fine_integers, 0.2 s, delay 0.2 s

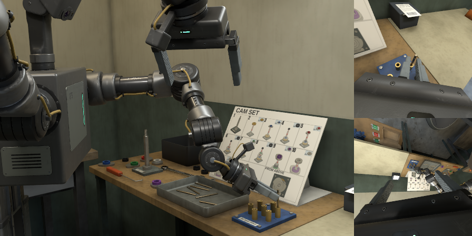R 445 -429 453, 21 53 -82, -93 37 0, 110. L 681 -16 79, 84 -11 -53, -13 -99 0, 15. Base. Camera 384 -1127 502, 2 99 -17, 100 -3 -3
44521,-42862,45322,-14566,21541,4552,11000,68128,-1560,7920,26903,-1709,14953,1460,0,0,0

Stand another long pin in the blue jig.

44514,-42867,45321,-14564,21541,4557,11000,66241,-522,13798,27109,-1328,14588,1460,1,0,0
